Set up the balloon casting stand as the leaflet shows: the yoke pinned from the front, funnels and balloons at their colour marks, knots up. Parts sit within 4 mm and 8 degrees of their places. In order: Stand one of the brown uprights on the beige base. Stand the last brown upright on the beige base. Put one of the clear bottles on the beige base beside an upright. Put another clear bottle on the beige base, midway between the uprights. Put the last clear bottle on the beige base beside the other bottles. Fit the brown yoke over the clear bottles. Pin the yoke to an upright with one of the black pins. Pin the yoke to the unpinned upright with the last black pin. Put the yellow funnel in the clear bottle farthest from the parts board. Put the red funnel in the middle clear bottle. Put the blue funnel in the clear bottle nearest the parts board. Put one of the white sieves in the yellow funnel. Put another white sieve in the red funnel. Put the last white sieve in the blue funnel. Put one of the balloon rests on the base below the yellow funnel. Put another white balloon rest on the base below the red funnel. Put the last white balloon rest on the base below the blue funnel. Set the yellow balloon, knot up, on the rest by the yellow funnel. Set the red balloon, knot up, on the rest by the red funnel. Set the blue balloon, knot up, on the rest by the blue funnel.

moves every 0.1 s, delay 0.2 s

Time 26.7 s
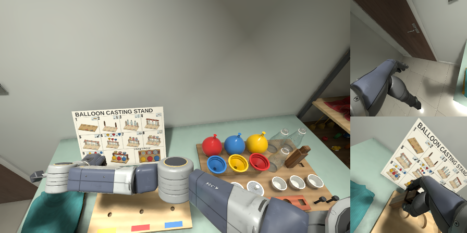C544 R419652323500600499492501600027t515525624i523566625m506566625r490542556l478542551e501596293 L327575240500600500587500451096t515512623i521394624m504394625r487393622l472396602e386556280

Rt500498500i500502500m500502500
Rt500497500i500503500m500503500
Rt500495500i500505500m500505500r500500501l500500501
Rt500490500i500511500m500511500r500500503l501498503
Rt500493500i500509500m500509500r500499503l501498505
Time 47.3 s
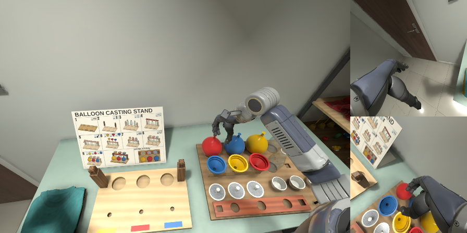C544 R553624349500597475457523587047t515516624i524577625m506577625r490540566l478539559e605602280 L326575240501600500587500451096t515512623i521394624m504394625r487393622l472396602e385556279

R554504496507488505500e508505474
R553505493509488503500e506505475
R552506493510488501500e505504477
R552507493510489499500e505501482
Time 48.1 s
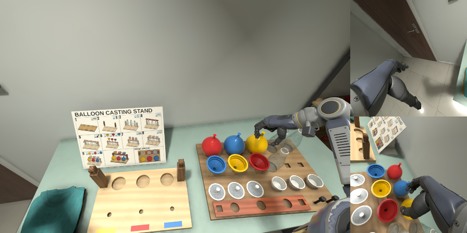C544 R599629347498600497428501569047t515516624i524577625m506577625r490540566l478539559e611603262 L326575240500600500587500451096t515512623i521394624m504394625r487393622l472396602e385556280

R536506496501494499500
R525506497500496499500
R518505497500497499500
R511505498
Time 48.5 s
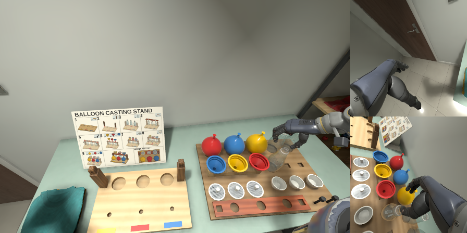C544 R617632345499600500421499561047t515516624i524577625m506577625r490540566l478539559e613599264 L326575240500600500587500451096t515512623i521394624m504394625r487393622l472396602e385556280

R505505499
R501505499
R500505499
hold
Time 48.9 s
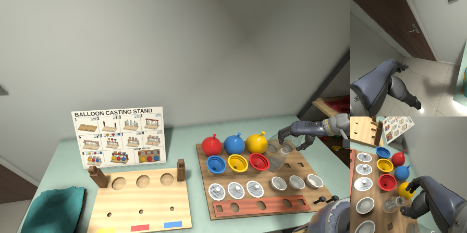C544 R621635345500600500419500559047t515516624i524577625m506577625r490540566l478539559e613598265 L326575240500600500587500451096t515512623i521394624m504394625r487393622l472396602e385556280

hold
hold
hold
hold
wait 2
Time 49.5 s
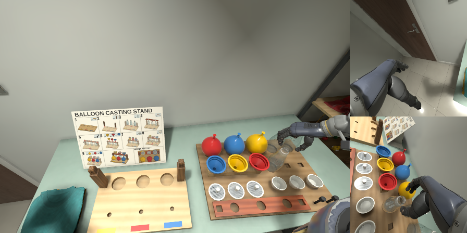C544 R621636345500600500419500559047t515516624i524577625m506577625r490540566l478539559e613598265 L326575240500600500587500451096t515512623i521394624m504394625r487393622l472396602e385556280

hold
R499500499
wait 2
R500504498
R499510498e500501498
R499515499
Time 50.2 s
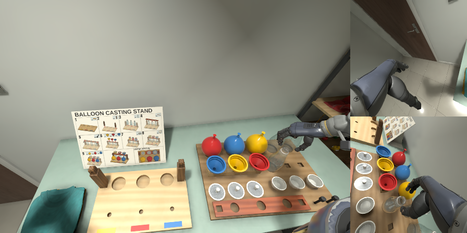C544 R621636345500600500419500559047t515516624i524577625m506577625r490540566l478539559e613599265 L326575240500600500587500451096t515512623i521394624m504394625r487393622l472396602e385556280

R500517499
R500514499
R500510499
R500505499
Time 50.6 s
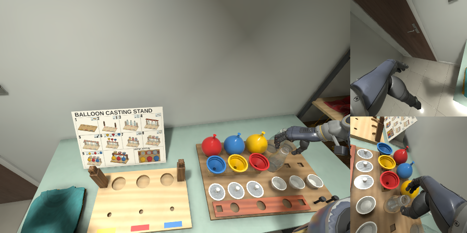C544 R620643345500600500419500559047t515516624i524577625m506577625r490540566l478539559e611601264 L326575240500600500587500451096t515512623i521394624m504394625r487393622l472396602e385556280

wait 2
Rt500504500i500497500m500496500
Rt500505500i500496500m500495500
Rt500505500i500496500m500495500
Rt500504500i500496500m500495500
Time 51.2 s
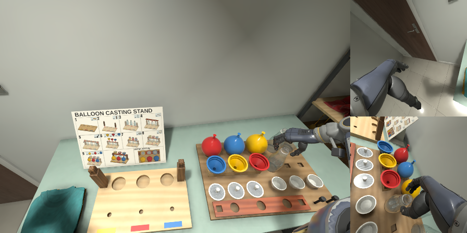C544 R620645345500600500419500559043t515518624i524575625m506575625r490540566l478539559e611601264 L326575240500600500587500451096t515512623i521394624m504394625r487393622l472396602e385556280

Rt500504500i500496500m500495500
Rt499504500i500496500m500495500
Rt499504500i500496500m500495500
Rt500504500i500496500m500495500
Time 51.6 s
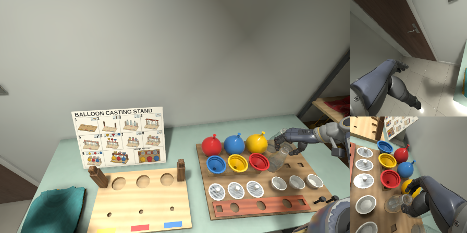C544 R620645345500600500419500559032t516523624i524570625m506569625r490540566l478539559e611601264 L326575240500600500587500451096t515512623i521394624m504394625r487393622l472396602e385556280

Rt500499500i500496501m500500499
Ri500496500m500500499
Ri500495500
Rt500501500i500494500
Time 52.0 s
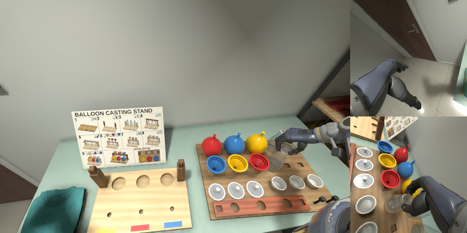C544 R620645345500600500419500559028t515523625i524565626m506567625r490540566l478539559e611601264 L326575240500600500587500451096t515512623i521394624m504394625r487393622l472396602e385556280

Rt501507499i500498500m500499500
Rt501513498i499497499m500496499r500500498l501501498
Rt501517496i499495497m500494498r500500497
Rt501514496i499493497r500500497l501500497
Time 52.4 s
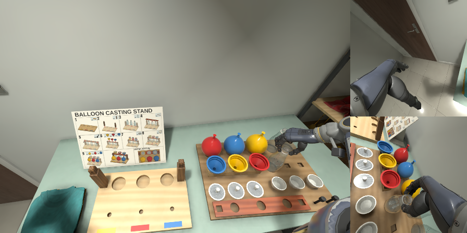C544 R620645345500600500419500559026t515524625i524563626m506566625r490540566l478539559e611601264 L326575240500600500587500451096t515512623i521394624m504394625r487393622l472396602e385556280

R500498499t501514497i499491497m500493498r500500497l500500498
R500490499t502513497r500500497l500500498
R500479499i498491498r500500497l500500498
R500467499
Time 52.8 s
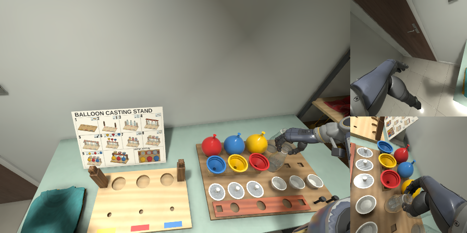C544 R620644345500600500419500559024t515526624i525563625m507565625r490540562l479540556e611601264 L326575240500600500587500451096t515512623i521394624m504394625r487393622l472396602e385556280

R499458500r500501497l500501498
R495452500e510481502
R491448501501501499500l500501498e510480502
R484450501502501499500r499501498l500501498e507484502
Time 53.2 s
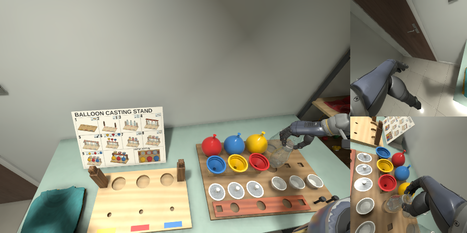C544 R620629345500600500419500559024t515525624i524563626m507565625r490541558l479540553e615595265 L326575240500600500587500451096t515512623i521394624m504394625r487393622l472396602e385556280

R475455503503501499500e504489503
R463466504504501499500t502516496i498491497r500501499l500501499e501497503
R454477504504501498500t502514497i499492498r500502499
R449487503505501499500t502515496i499491497
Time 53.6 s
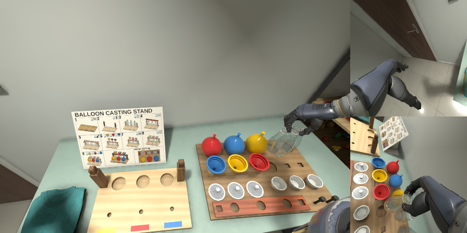C544 R611608347502600504420500560024t515525624i524563626m507565625r490542556l478541551e617590266 L326575240500600500587500451096t515512623i521394624m504394625r487393622l472396602e385556280

R447494502506501499500t502514497i499492498
R447498500507501500500e492515500
R446499498507501501500e492514500
R446499497507501501500t502515496i498491497e491515503
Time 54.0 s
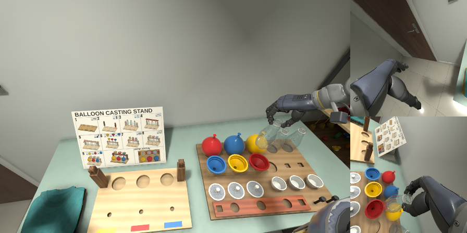C544 R588603349505599512421497562024t515525624i525563626m507565625r490543556l478542551e614596266 L326575240500600500587500451096t515512623i521394624m504394625r487393622l472396602e385556280

R447499498507501502500i498492497e489515507
R447500498506500503500t502514497e489513509
R447501498505500504500e488511511
R448501498504501504500e488510514
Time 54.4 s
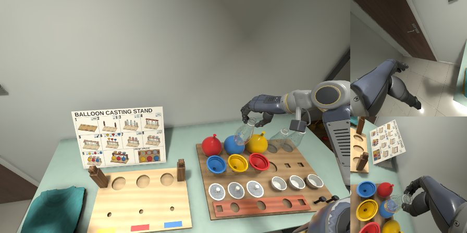C544 R565603349504598522422489562024t515525624i524563626m507565625r490543556l478542551e610602269 L326575240500600500587500451096t515512623i521394624m504394625r487393622l472396602e385556280

R448500498503501505500e487508518
R448501499502500505500e486505523
R448502501501500505500e484502526
R448503503499501504500
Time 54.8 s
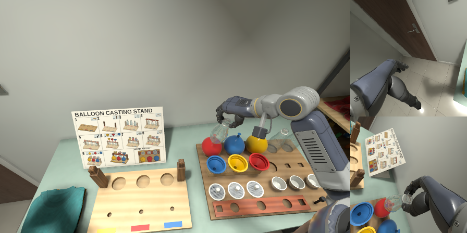C544 R541603349498596527424481562024t515525625i524563625m507565625r490543556l478542551e604605277 L326575240500600500587500451096t515512623i521394624m504394625r487393622l472396602e385556280

R448504503498501504500t502516496
R448507501497501503500
R449510499495501502500t502517495i498491497m499493497
R450511496495501502500t502519495i498490497m499492497e472496529
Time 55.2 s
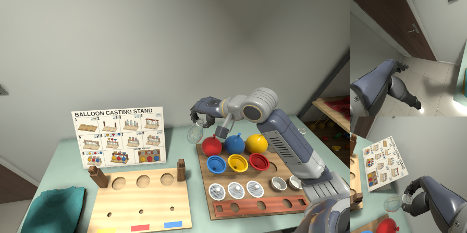C544 R517605350493597524426478564024t515525625i524563625m507565625r490543556l478542551e595604291 L326575240500600500587500451096t515512623i521394624m504394625r487393622l472396602e385556279

R450513492495501501500t502520495i498489497e471496526
R451514488494501500500e467497524
R452515485494501499500e464497522
R453516483494501498500t502517496i499490497m500493498e462497520
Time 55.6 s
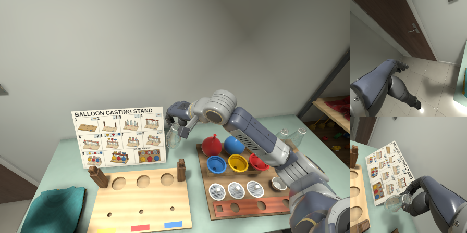C544 R494611348492598516427483566023t515526624i524563626m506564625r490543556l478542551e581603303 L326575240500600500587500451096t515512623i521394624m504394625r487393622l472396602e385556279

R453515482494501498500t501514496i499491497m500494498e460497517
R453515481495501498500e459497514
R454516480496501498500t501515496e458495512
R455516479497501497500t502517496i498491497m500493497
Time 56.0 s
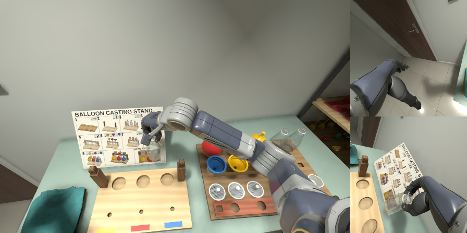C544 R473618341495600506428492569024t515525625i524563626m506565625r490543556l478542551e564601311 L326575240500600500587500451096t515512623i521394624m504394625r487393622l472396602e385556279

R455516478497501498500t503519495i498490497m500492497
R455517478498501499500t503520495i498489497
R457517479499501499500m500492497
R464514481e466496497
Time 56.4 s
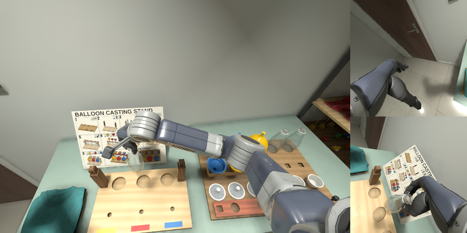C544 R453625331499600501429499570023t515525624i524563626m506564625r490543556l478542551e545600313 L326575240500600500587500451096t515512623i521394624m504394625r487393622l472396602e386556279

R472512484e474496497
R481510489
R489509493t501514497i498491497m500494498
R495508496
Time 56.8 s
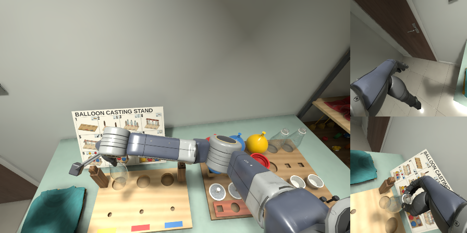C544 R437632324501600500429500571023t515526625i524563626m506565625r490543556l478542551e533598311 L326575240500600500587500451096t515512623i521394624m504394625r487393622l472396602e386556280

R499507498
R501505499i499492497m500495498
R502504499
hold
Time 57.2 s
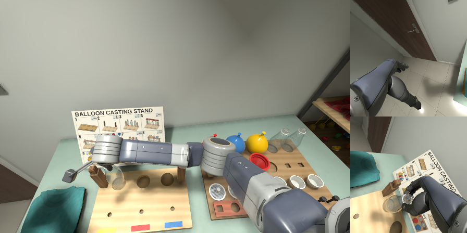C544 R435636323500600500429500571024t515525625i524563626m506564625r490543556l478542551e531600310 L326575240500600500587500451096t515512623i521394624m504394625r487393622l472396602e386556279

hold
R501499499
hold
hold
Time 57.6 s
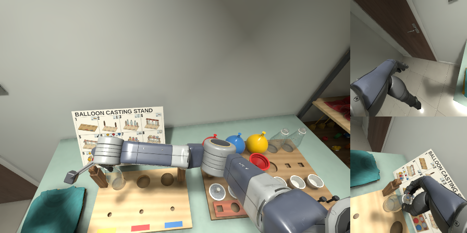C544 R435636323500600500429500571024t515525625i524563625m506564625r490543556l478542551e532600310 L326575240501600500587500451096t515512623i521394624m504394625r487393622l472396602e386556279

hold
hold
R502499499
hold
R502499499
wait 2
R501501499
R500503500501500499500
R500504500501500498500
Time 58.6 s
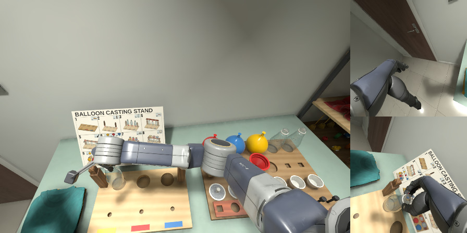C544 R435637323500600500429500571024t515525625i524563625m506564625r490543556l478542551e532600310 L326575240501600500587500451096t515512623i521394624m504394625r487393622l472396602e386556279

R500504500501500498500
R501505500
R501505500
R501505500
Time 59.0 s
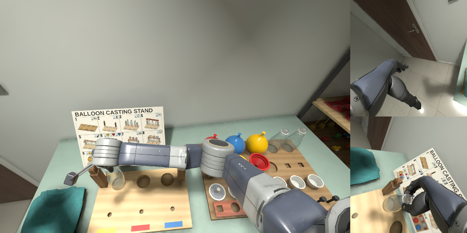C544 R435639324503600501429501571024t515525625i524563625m506564625r490543556l478542551e531600310 L326575240501600500587500451096t515512623i521394624m504394625r487393622l472396602e386556279

R501505499
R502505499
R501505499
R501504499
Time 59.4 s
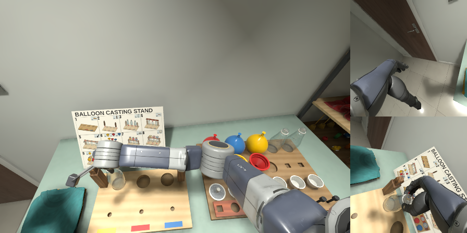C544 R435642324503600501429501571024t515525625i524563625m506564625r490543556l478542551e531601309 L326575240501600500587500451096t515512623i521394624m504394625r487393622l472396602e386556279

R501504499
R502505499
hold
hold
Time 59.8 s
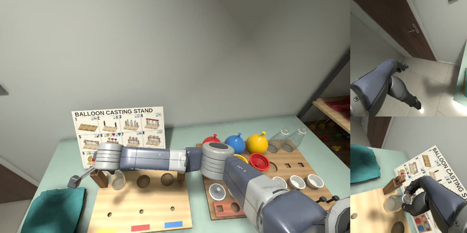C544 R435644324503600501429501571024t515525625i524563625m506564625r490543556l478542551e531602308 L326575240501600500587500451096t515512623i521394624m504394625r487393622l472396602e386556279

R501501499t502513497i498493498
Rt501505499i499498499m500498499
Rt500499500i500501500m500501500
Rt500498500i501502500m500502500
Rt500497500i500503500m500503500
Rt500496500i500504500m500504500
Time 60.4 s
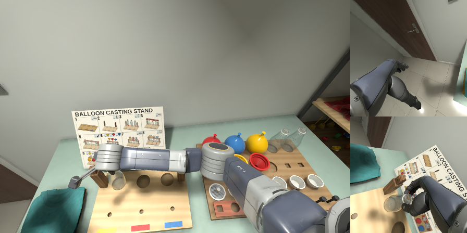C544 R435644324503600501429501571026t515524625i524564625m506565625r490543556l478542551e531602308 L326575240501600500587500451096t515512623i521394624m504394625r487393622l472396602e386556280

Rt500491499i500512500m500511500r500499502l500500502
Rt500494499m500509500r500498506l501498505
Rt500497500r500498504l501497505
Rr500498506l501498505
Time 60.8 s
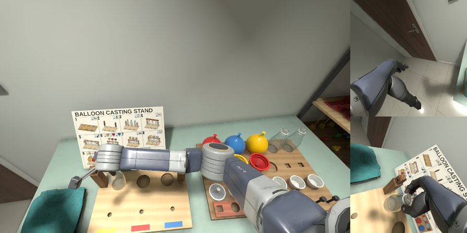C544 R435644324503600501429501571042t515517624i524573625m506574625r490543557l478542552e531603308 L326575240501600500587500451096t515512623i521394624m504394625r487393622l472396602e386556279

Rr500499505l500500503
Ri499500500l500500502
R501497500r500500502l500500502
R501490499
